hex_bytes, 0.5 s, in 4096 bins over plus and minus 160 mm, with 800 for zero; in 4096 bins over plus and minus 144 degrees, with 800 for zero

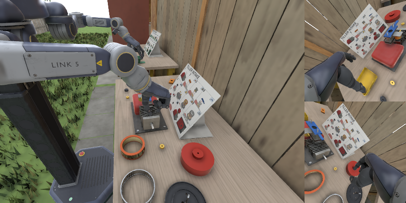R 12 302 388, 0 100 0, 82 0 57, 12, tips 15 28 124, 15 65 125, 7 44 74, -10 41 66, -22 39 60. L -125 283 993, 0 100 0, -98 0 22, 94, tips 15 7 124, 24 -102 125, 6 -101 125, -10 -40 66, -21 -39 59. Base. Camera 606, 1 56 83, 100 -1 0

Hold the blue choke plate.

8E78057388037FF7E3DFF800800800800800800800800800800800800800800800800800800800800800067800800800800800800800800800800800800800800800800800800
